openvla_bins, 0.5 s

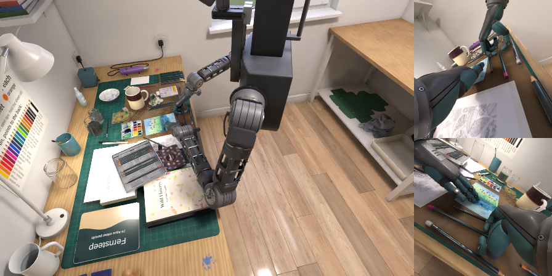R -147 -147 1385, 8 74 67, -96 23 -15, 6, tips 18 32 107, 18 63 108, 6 43 74, -10 41 66. L -174 -13 1299, -10 49 87, 56 75 -36, 20, tips 55 -104 75, 23 -132 108, 5 -146 110, -15 -135 108. Base. Camera 1678, -5 -67 -75

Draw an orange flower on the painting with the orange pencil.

128 99 127 132 131 127 109 125 109 139 125 148 139 128 128 128 128 128 128 128 128 128 128 128 128 14 128 128 128 128 128 128 128 128 128 128 128 128 128 128 128
